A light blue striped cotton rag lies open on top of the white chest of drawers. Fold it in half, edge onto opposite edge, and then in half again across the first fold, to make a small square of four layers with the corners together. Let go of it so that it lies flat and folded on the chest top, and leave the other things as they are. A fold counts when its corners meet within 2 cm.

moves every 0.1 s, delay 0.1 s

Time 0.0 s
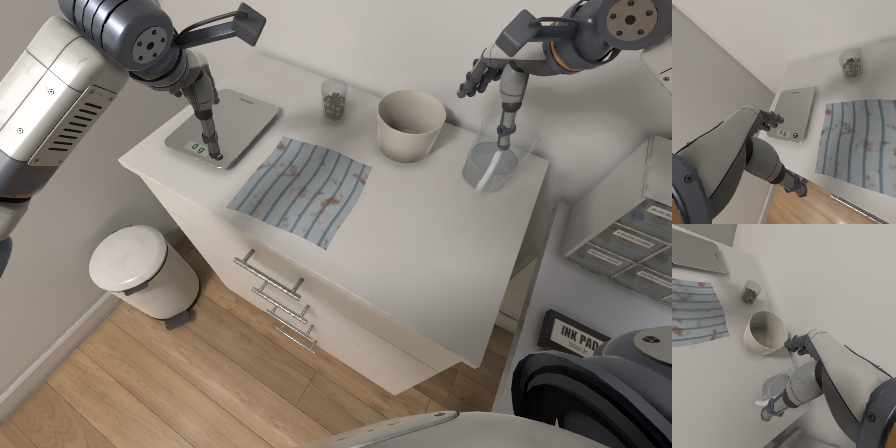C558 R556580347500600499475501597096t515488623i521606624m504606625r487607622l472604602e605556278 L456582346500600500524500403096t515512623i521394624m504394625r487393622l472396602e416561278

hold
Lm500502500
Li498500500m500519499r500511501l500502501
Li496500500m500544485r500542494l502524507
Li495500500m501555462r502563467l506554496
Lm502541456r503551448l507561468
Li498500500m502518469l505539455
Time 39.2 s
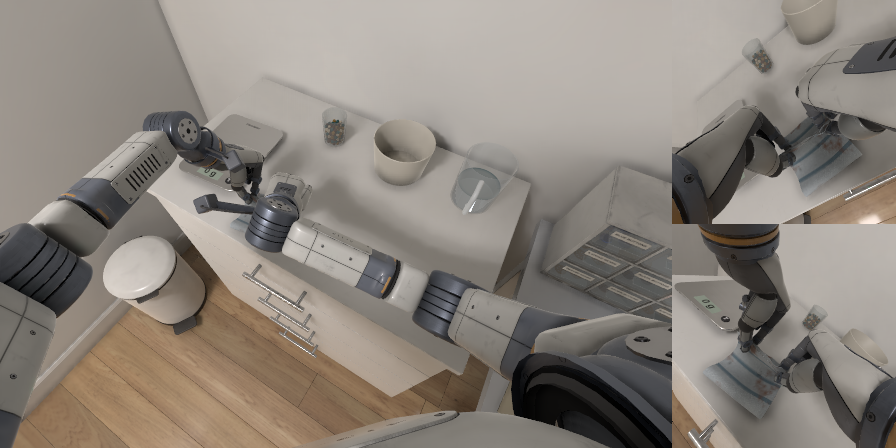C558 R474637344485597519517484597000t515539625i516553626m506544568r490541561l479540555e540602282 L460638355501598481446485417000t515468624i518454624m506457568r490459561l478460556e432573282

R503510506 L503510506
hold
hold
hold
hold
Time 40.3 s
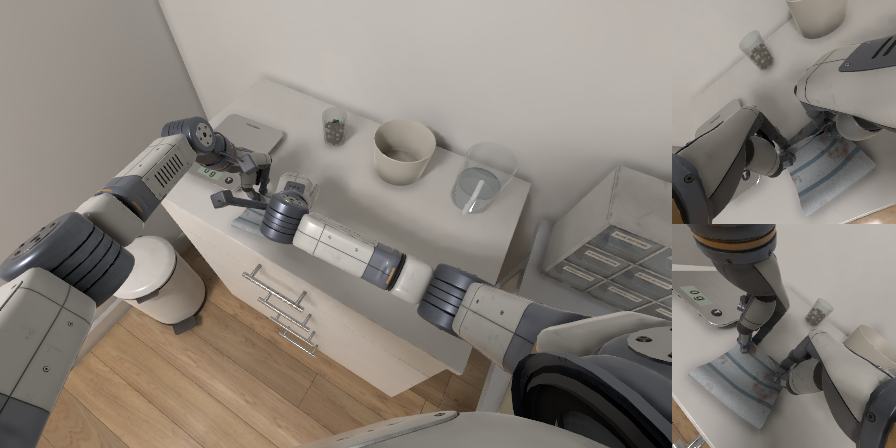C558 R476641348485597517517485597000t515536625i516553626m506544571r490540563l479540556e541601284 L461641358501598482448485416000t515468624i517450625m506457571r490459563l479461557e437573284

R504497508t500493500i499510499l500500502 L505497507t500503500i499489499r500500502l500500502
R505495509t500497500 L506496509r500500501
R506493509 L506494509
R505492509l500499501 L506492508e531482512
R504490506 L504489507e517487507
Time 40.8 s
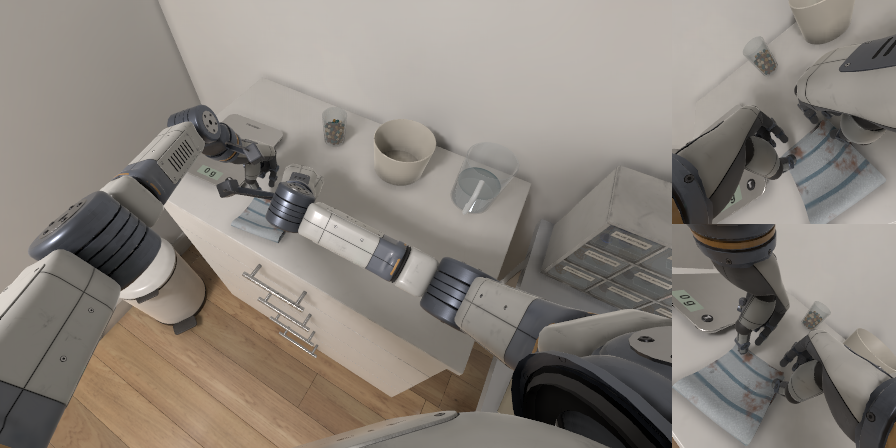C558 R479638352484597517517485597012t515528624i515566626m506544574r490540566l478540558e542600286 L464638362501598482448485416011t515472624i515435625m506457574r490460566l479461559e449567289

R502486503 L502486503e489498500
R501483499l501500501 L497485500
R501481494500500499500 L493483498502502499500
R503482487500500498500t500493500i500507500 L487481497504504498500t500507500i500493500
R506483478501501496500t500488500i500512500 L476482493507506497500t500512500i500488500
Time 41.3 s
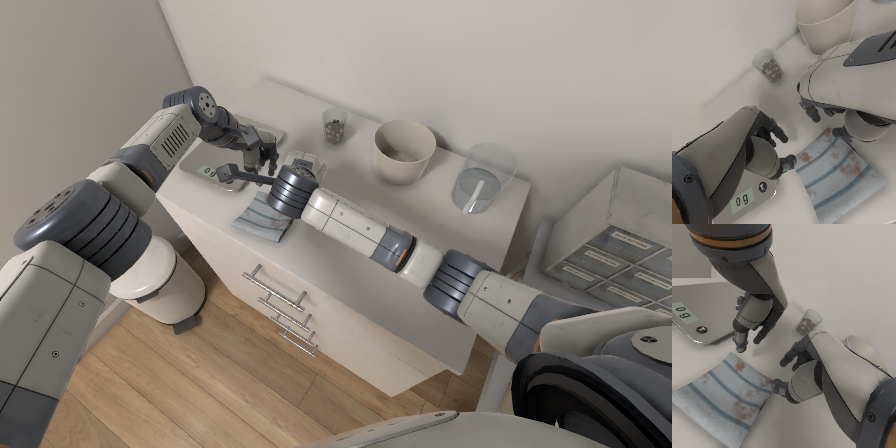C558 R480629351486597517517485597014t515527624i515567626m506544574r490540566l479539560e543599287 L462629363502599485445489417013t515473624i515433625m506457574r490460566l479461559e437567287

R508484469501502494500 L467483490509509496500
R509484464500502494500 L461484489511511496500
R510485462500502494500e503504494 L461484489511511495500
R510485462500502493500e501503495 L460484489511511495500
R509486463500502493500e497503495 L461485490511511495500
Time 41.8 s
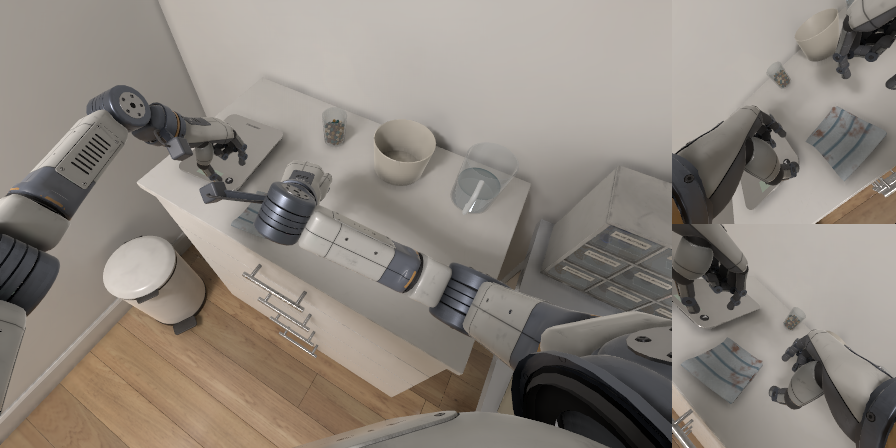C558 R486620332497598519518482597030t515516624i515577626m506544574r490540566l479539560e545602284 L442620358508600504430509429029t515484624i515423625m506457574r490460566l479461559e417570275

R507487467500502494500e495504494 L467487491509510496500
R506490475500501496500e490509483 L475490493507507497500
R504495486e491509482 L486495497504504498500
hold
R500501500500500499500 L501500501
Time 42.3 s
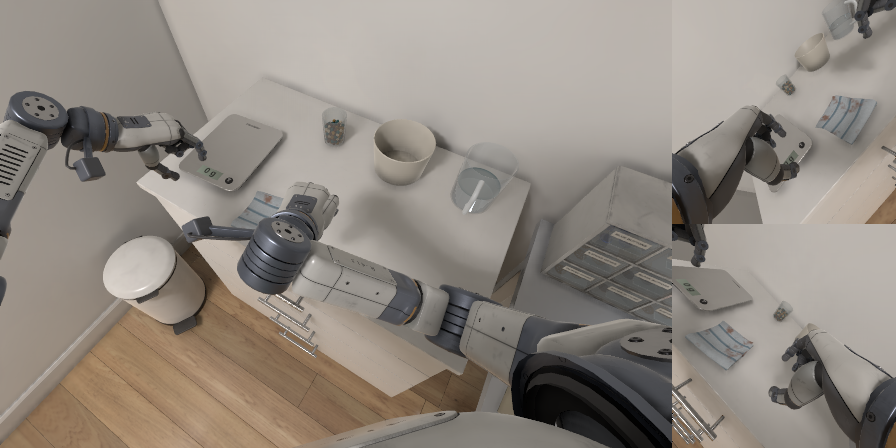C557 R489615321503598520518480596030t515516624i515577626m506544574r490540566l479539560e542605278 L431615356515598514424520439029t515484624i515423625m506457574r490460566l479461559e412569272

hold
hold
L500500500
hold
hold
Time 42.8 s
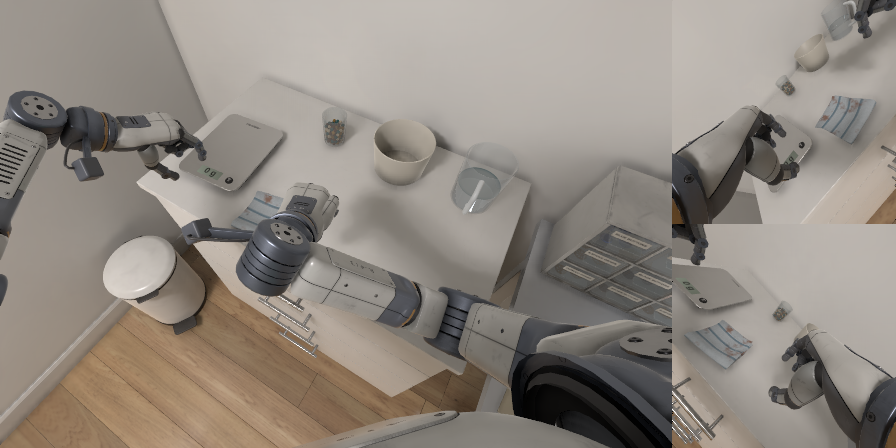C558 R489616321504598520518480596030t515516624i515577626m506544574r490540566l479539560e542605278 L431615356514598514424520439029t515484624i515423625m506457574r490460566l479461559e412569271

hold
hold
hold
hold
hold
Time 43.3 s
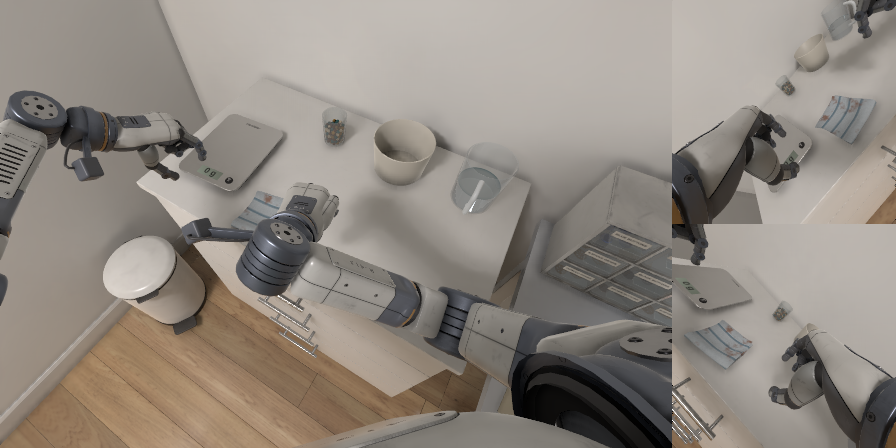C558 R489616321504598520518480596030t515516624i515577626m506544574r490540566l479539560e542605278 L431615356514598514424520439029t515484624i515423625m506457574r490460566l479461559e412569271

done
